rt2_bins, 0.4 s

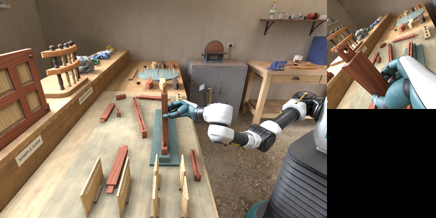R 720 -412 250, 76 -53 -37, -57 -82 3, 34, tips 15 23 124, 21 72 125, 5 73 125, -13 73 122, -27 71 109. Base. Camera 1090 145 598, -48 -76 -44, -84 54 1

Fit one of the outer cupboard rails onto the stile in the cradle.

0 129 129 124 124 124 125 204 128 128 128 128 128 128 128 128 128 128 128 128 128 128 128 128 128 128
